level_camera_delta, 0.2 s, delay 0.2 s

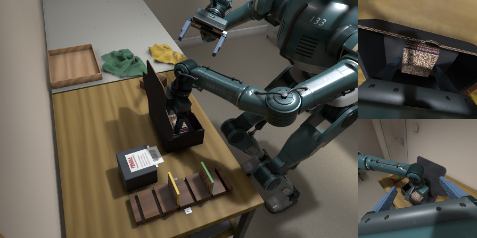R 74 447 813, -40 35 -85, -91 -27 32, 110. L -8 688 699, -21 97 -9, 36 0 -93, 89. Base. Camera 725, 2 70 72, 100 -3 0

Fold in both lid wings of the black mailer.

R499503504503498499460 L501485499500501500460 B500500500
